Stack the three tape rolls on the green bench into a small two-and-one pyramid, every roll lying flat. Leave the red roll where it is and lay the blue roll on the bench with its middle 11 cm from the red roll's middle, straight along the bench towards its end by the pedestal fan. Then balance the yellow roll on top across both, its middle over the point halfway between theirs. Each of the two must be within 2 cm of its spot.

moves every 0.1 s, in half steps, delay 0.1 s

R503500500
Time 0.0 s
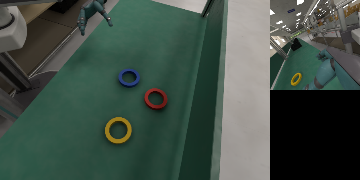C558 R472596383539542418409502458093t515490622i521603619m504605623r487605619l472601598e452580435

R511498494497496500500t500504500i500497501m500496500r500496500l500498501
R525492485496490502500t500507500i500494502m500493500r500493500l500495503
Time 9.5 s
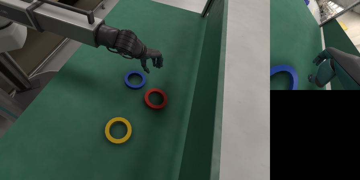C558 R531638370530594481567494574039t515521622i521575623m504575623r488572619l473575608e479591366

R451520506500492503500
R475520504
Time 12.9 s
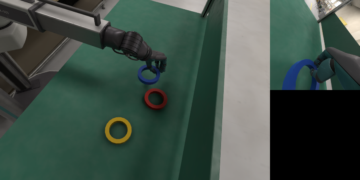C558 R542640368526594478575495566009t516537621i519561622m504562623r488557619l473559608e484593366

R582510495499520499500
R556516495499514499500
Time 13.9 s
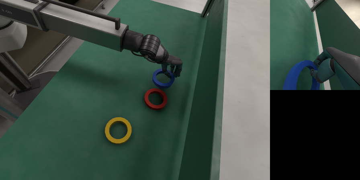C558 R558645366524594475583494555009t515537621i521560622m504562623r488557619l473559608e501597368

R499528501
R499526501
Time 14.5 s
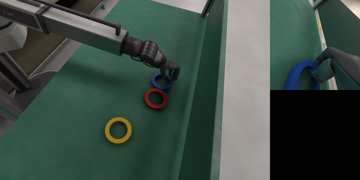C558 R558652367524594475583494555009t514537621i521560622m504562623r488557619l473559608e501603369

hold
hold
Rt502521490i500487496m500492497
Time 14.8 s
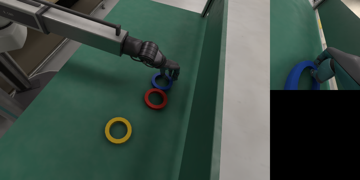C558 R558652366524594474583494555009t514537621i521560622m504562623r488557619l473559608e501603369

Rt501507497i500496499m500497499
Rt500499500i500501500m500501500
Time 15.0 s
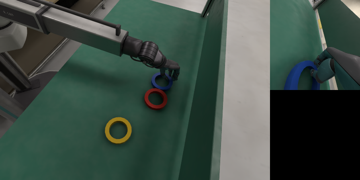C558 R558652366524594474583494555010t514537621i521560622m504562623r488557619l473559608e501603369

Rr500501500l500501500
Ri500501500m500501500r500502500l500502500
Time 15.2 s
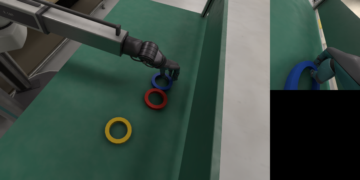C558 R558652366524594474583494555013t514535622i521562623m504564623r488557619l473559608e501603369

Rt500500499m500501500
Rt500498500i500503501m500503500r500504500l500504500
Rt500493500i500505501m500505500r500508500l501505500
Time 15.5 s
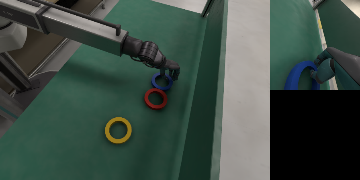C558 R558652366524594474583494555014t514534622i521562623m504564623r488558619l473560608e501603369

Ri500504500r500508500l501506500
Rm500501500l500505500
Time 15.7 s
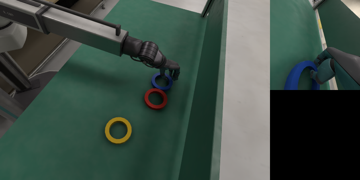C558 R558652366524594474583494555019t514532621i521565623m504567623r488562619l473563608e501603369

Rt501499501m500499500l499504500
Rt501500500m500498499l499504500
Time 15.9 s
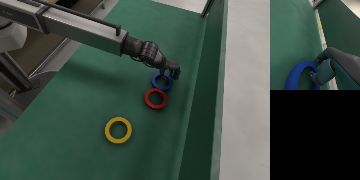C558 R558652366524594474583494555025t514528622i521567623m504569623r488566619l473566608e501603369

Rl500502500
Rm500499500
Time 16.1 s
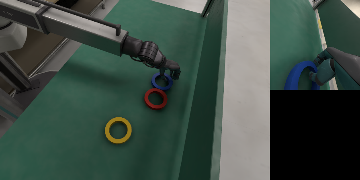C558 R558652366524594474583494555024t515528622i521567623m504567623r488567619l473570608e501603369

Rl500499500
R501498501t500497500i500503500m500503500r500503500l500502500
R501482501t500494500i500506500m500506500r500507500l500506499
R500464500t500492500i500508500m500508500r500508500l500508499
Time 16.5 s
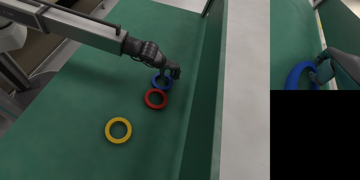C558 R558652366524594474583494555025t515528622i521567623m504567623r488568619l473570608e501603369

R493446493r500506500
R482436481
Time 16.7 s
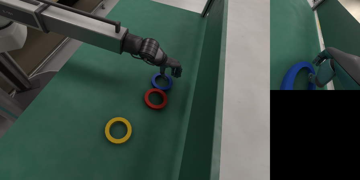C558 R558649366524594474583494555034t515523622i521572623m504572623r488573619l473575607e501600369

R465450456
R448472435
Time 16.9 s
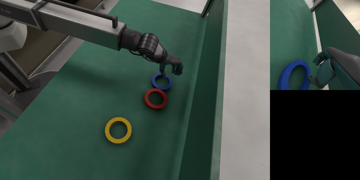C558 R555640363524594474583494556040t515520622i521575623m504575623r488576619l473577607e499594367

R439488421500502500500
R438496420
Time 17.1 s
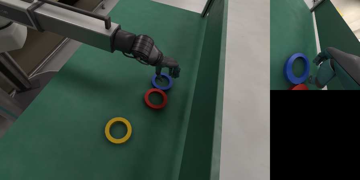C558 R549638355524594475583494555040t515520622i521575623m504575623r488576619l473577607e494591361

R437500421499502501500
R437500421
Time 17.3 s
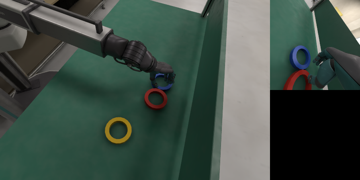C558 R542638346524594474583493555040t515520622i521575623m504575623r488576619l473577607e487591354

R438500423499502501500
R438498420
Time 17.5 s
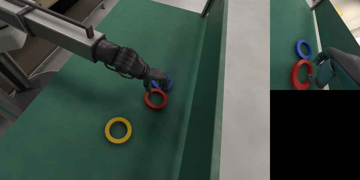C558 R535638338524594474584494554040t515520622i521575623m504575623r488576619l473577607e481591347

R438500420499502499500
R438500423499502499500
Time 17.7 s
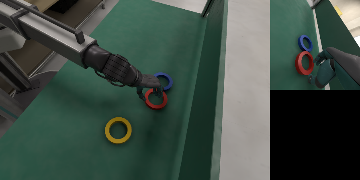C558 R528638329524593474584494554040t515520622i521575623m504575623r488576619l473577607e475591339

R437500421499502501500
R440500424499502501500
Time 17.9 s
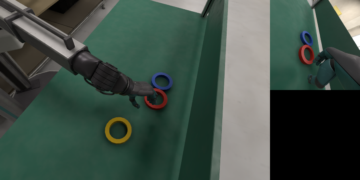C558 R521638320524593473584493553040t515520622i521575623m504575623r488576619l473577607e468591332

R444506428
R450510437
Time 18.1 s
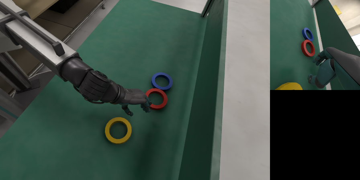C558 R516638313524593473585493553040t515520622i521575623m504575623r488576619l473577607e462591325

R465516453
R478520474
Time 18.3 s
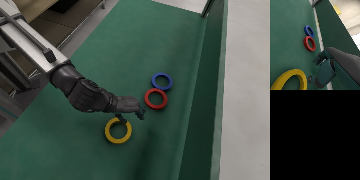C558 R509639305524593473585493553040t515520622i521575623m504575623r488576619l473577607e457592319

R491512492
R499504499
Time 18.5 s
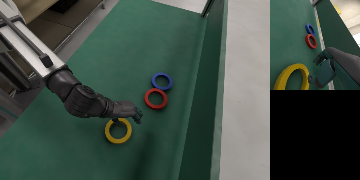C558 R507642302524593473585494553040t515520622i521575623m504575623r488576619l473577607e455594316

hold
hold
hold
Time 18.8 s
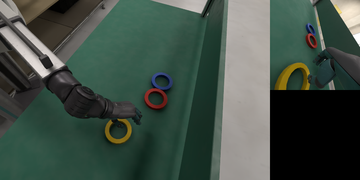C558 R507642302524593472585494553040t515520622i521575623m504575623r488576619l473577607e455594315

hold
R502498504
hold
R502498504
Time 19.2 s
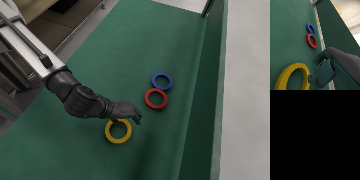C558 R507642302524593472585494553040t515520622i521575623m504575623r488576619l473577607e455594316

hold
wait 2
R503514503t500504500i500498500m500496500r500496500l500491501
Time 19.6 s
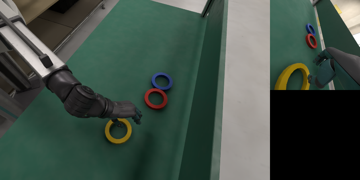C558 R507641302524593472585494553040t515520622i521575623m504575623r488576619l473577607e455594316

R503530503t500505500i500496500m500495500r500495500l500489501
R501536501m500495500r500495500l500491500
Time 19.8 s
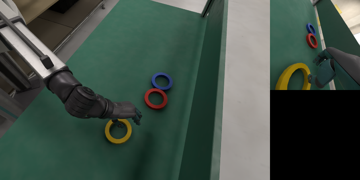C558 R507643303524593472585494553039t515521622i521575623m504575623r488575619l472576607e455595316

R499536501t500504500i500496500m500495500r500495500l500498500
R497534500t500503500i500497500m500495500r500495500l500499500
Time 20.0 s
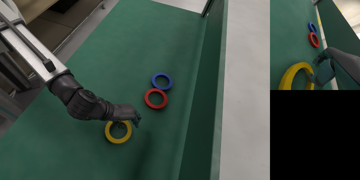C558 R507648302524593473585494553032t515525622i521572623m504570623r488571619l473567608e455599316

R499524501t500503500i500497500m500495500r500495500l500496500
R499512501t500504500i500497500m500495500r500495500l500495500
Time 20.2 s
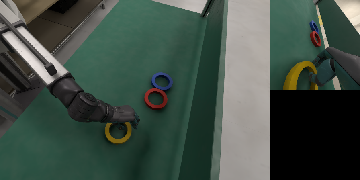C558 R507651302524593473585494553027t515526622i521570623m504567623r488567619l472567608e455602316

R500504503t500504500i500497500m500495500r500495500l500493500
Rt500504500i500497500m500495500r500495500l500494500
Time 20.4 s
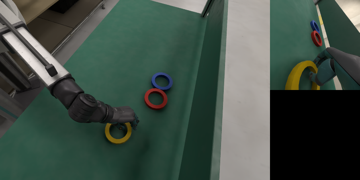C558 R507652302524593473585494553023t515528622i521568623m504564623r488564619l472563608e455603315

Rt500504500i500496500m500495500r500495500l500493499
R501500501t500504500m500499499r500495500l500494499
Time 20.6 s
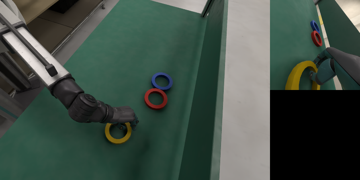C558 R507652302524593472585494553018t515531622i521566623m504562623r488561619l472559608e455604316

Rt500504501i500496500r500495500l500495499
Rt500504500i500496499r500495500l500499500
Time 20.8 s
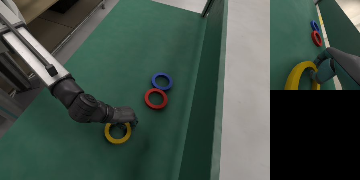C558 R507652302524593472585494553015t515532622i521564623m504560623r488559619l472556607e455604316

Rt500499500i500496499r500495500
Rt500502499i500501500m500501500r500497500
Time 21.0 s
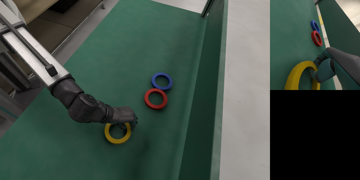C558 R507652302524593472585494553013t515534622i521562623m504561622r488555620l472554607e455604315

Rt501514495i500496499m500497499r500503500l500505501
Rt503526489i499490497m500494498r500505500
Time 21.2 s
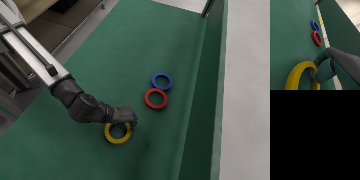C558 R507652302524593472585494553014t515533622i521562622m504562622r487554620l472555607e455604316

Rt503523490i499488497r500502499
Rt502520491i499487497r500499499
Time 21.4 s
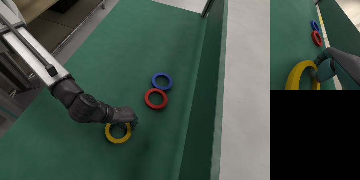C558 R507652302524593472585494553010t516537621i521563622m504562622r487557620l472558608e455604315

Rt502520491i500485496m500492497r500499500
Rt502521491m500491497l500499500
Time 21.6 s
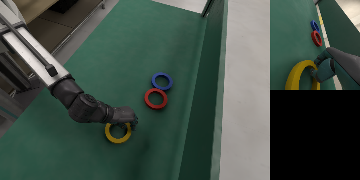C558 R507652302524593472585494553010t516538621i521563623m504562623r487557619l472559608e455604315

Rt502522490i499484496
R501496501t502523489
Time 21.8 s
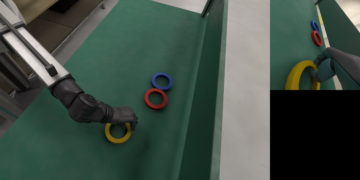C558 R507652302524593472585494553009t516537621i521562623m504561623r487556619l472559608e455604315

R501484501t502524488
R502466504t503525488
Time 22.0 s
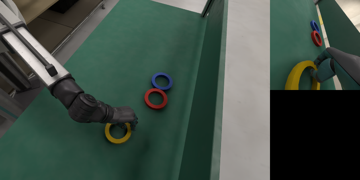C558 R507652302524593472585494553009t515537622i520561623m504561623r487556619l472559608e455603315

R507448512t503526487i500485495m501492496
R518438522i500484495
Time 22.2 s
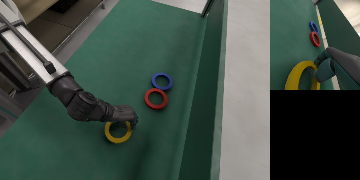C558 R507648303524593472585494553009t515537622i520561623m503561623r487556619l472559608e455601316

R537454545500496500500t503528486i500483495m501491496
R557474567500494500500t503529485i500481494m501490496
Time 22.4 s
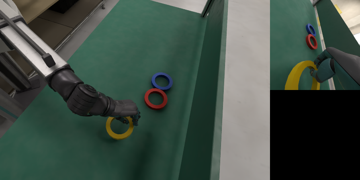C558 R509641305524593472585494553009t515537621i521562623m504561622r487557619l472558608e456595317

R563490576500492500500i499481494
R565496580500490500500
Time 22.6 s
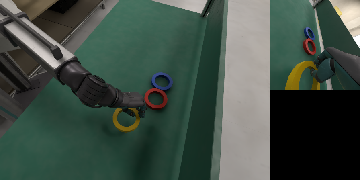C558 R514639311524593473583494555009t515537622i522562623m504561623r487557619l472558608e461592323

R565498580500488500500
R565498577500488500500
